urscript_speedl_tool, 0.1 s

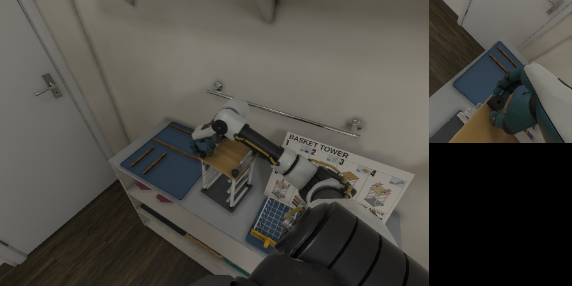R -43 532 515, 1 100 0, -94 1 35, 26, tips 14 26 124, 24 68 125, 6 67 125, -10 41 57, -22 41 52. Base. Head -43 43. Camera 786, 0 68 73, 100 0 0

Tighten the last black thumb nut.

speedl(in_tool([0.000, 0.009, -0.002, 0.00, 0.02, -1.78]), a=5)
rq_move(200)
set_thumb([0.000, 0.020, 0.000])
set_index([0.000, -0.020, 0.000])
set_middle([0.000, -0.018, 0.000])
set_ring([0.000, 0.000, 0.000])
set_little([-0.001, 0.001, 0.011])
set_base([0.000, 0.000, 0.00])
set_head([0.00, 0.00])
